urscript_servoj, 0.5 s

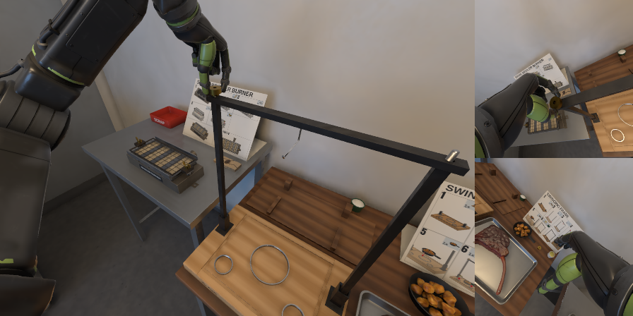R joints 72 140 -64 108 122 -64 -24, 178 -582 1150, 0 0 -100, 100 -9 0, 96, tips 15 -12 123, 21 106 124, 4 106 125, -13 107 122, -28 104 102. L joints 108 39 -61 89 78 -102 40, 512 186 1301, 1 -1 -100, -99 14 -1, 9, tips 4 -30 124, 26 -63 125, 7 -45 69, -10 -42 62, -22 -40 56. Torso joints 458. Base. Head 16 37. Camera 104 22 1441, 77 21 -60, 27 -96 0
servoj([1.2495, 2.4419, -1.1183, 1.8881, 2.1369, -1.1174, -0.4217]) # right
rq_move(0) # right
set_thumb([0.015, -0.012, 0.123]) # right
set_index([0.021, 0.106, 0.124]) # right
set_middle([0.004, 0.106, 0.125]) # right
set_ring([-0.013, 0.107, 0.122]) # right
set_little([-0.028, 0.104, 0.102]) # right
servoj([1.8867, 0.6757, -1.0704, 1.5589, 1.3631, -1.7812, 0.6903]) # left
rq_move(232) # left
set_thumb([0.004, -0.030, 0.124]) # left
set_index([0.026, -0.063, 0.125]) # left
set_middle([0.007, -0.045, 0.069]) # left
set_ring([-0.010, -0.042, 0.062]) # left
set_little([-0.022, -0.040, 0.056]) # left
set_torso([0.458])
set_base([0.000, 0.000, 0.0000])
set_head([0.2713, 0.6492])

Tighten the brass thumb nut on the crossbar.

servoj([1.8861, 0.6763, -1.0702, 1.5596, 1.3631, -1.7804, 0.6897]) # left
rq_move(233) # left
set_thumb([-0.002, -0.030, 0.124]) # left
set_index([0.032, -0.063, 0.125]) # left
set_middle([0.006, -0.045, 0.068]) # left
set_ring([-0.010, -0.042, 0.061]) # left
set_little([-0.021, -0.040, 0.055]) # left
set_head([0.2697, 0.6497])
